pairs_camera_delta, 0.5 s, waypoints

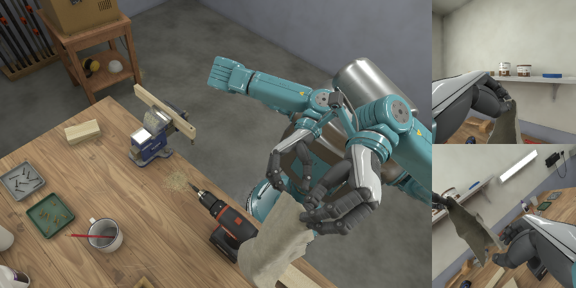R 174 93 581, 7 95 -31, -100 8 1, 32, tips 15 23 124, 21 70 125, 4 70 125. L 136 104 387, -79 59 17, -12 -43 89, 0, tips 15 -41 123, 22 -54 125, 4 -55 124. Camera 886, 8 -57 -82

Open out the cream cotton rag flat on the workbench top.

R: position x=-13 y=+10 z=+2 rotation rx=+0.0 ry=-0.3 rz=-0.4 grip=-1 thumb thumb_x=+0 thumb_y=+0 thumb_z=+0 index index_x=+0 index_y=+0 index_z=+0 middle middle_x=+0 middle_y=+0 middle_z=+0 | L: position x=+0 y=+0 z=+0 thumb thumb_x=+2 thumb_y=-11 thumb_z=-4 index index_x=-1 index_y=+8 index_z=-3 middle middle_x=+0 middle_y=+2 middle_z=-1
